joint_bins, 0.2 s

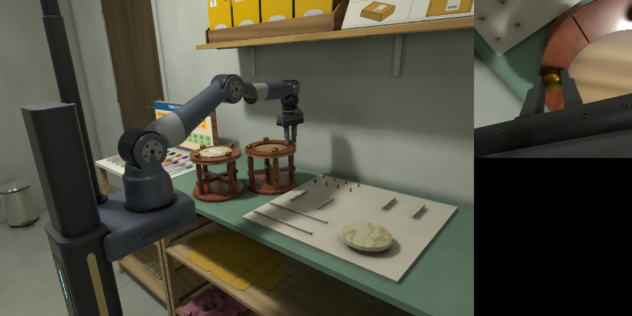R joints 2 74 18 0 88 102, 737 -20 195, 0 0 -100, -97 24 0, 24. Torso joints 574. Base. Camera -380 -884 583, 64 70 -31, 72 -69 -7

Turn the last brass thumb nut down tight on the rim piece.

128 126 132 128 125 163 1 128 128 128 128
